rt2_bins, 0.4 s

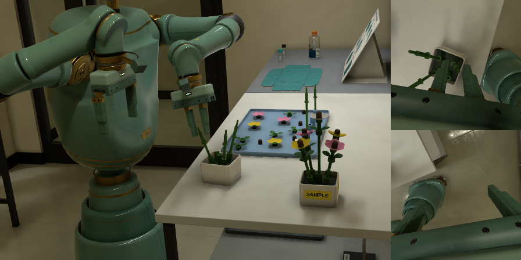R 361 -441 1083, 0 0 -100, 0 -100 0, 110. L 415 -138 955, 23 -17 -96, -97 -9 -22, 25. Base. Camera 1047 -1427 1457, -42 84 -33, 90 42 -8

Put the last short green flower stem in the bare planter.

0 128 128 128 128 128 128 0 127 148 163 126 129 130 173 128 128 128
